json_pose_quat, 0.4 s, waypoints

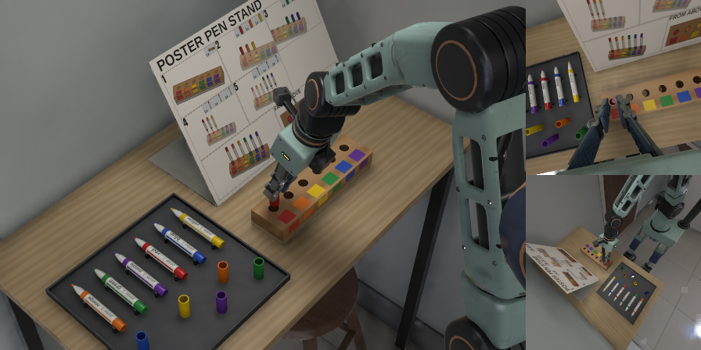R 509 -143 103, 35 0 -94, 0 -100 0, 17. Camera -75 555 1067, 46 -52 -72, -75 -67 0
{"arm": {"position": [0.509, -0.143, 0.103], "rotation": [0.002, -0.984, -0.001, -0.177], "gripper": 0.017}}

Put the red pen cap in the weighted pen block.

{"arm": {"position": [0.507, -0.139, 0.096], "gripper": 0.000}}
